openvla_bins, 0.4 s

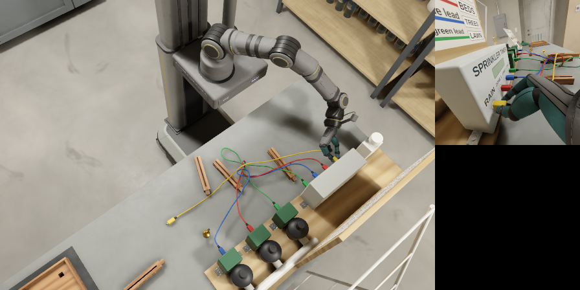R 438 49 1425, 39 90 21, -86 43 -25, 5, tips 13 25 104, 13 48 106, 6 38 53. Base. Camera 1350, 4 -43 -90

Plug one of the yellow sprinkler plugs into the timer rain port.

120 113 120 128 128 128 42 127 123 128 127 134 128 128 128 129 128 128 128
